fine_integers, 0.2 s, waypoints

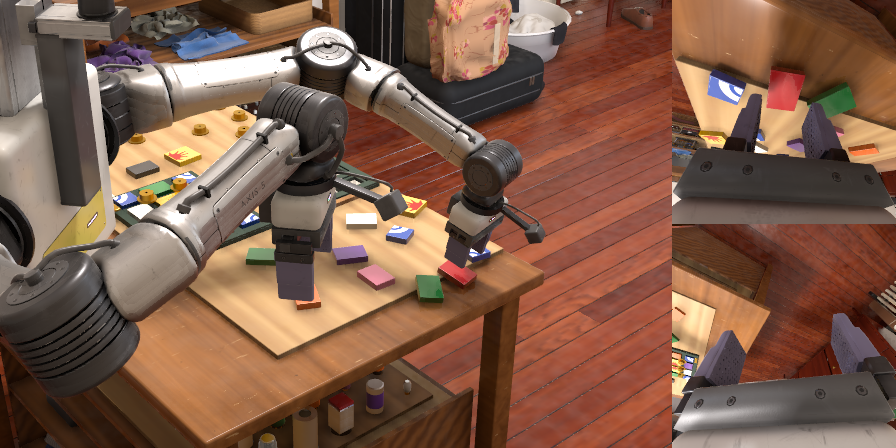R 460 -203 359, 0 0 -100, 0 -100 0, 94. L 611 352 67, -20 15 -97, -49 -87 -3, 46. Base. Camera 684 -1209 991, -16 86 -49, 98 18 -1
46031,-20286,35883,31416,-7,9,9400,61083,35151,6692,-29248,7678,3628,4587,0,0,0

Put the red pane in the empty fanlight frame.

46024,-20260,35864,31415,-6,6,9400,60949,35253,6308,-29210,7655,3608,4587,-2,2,4
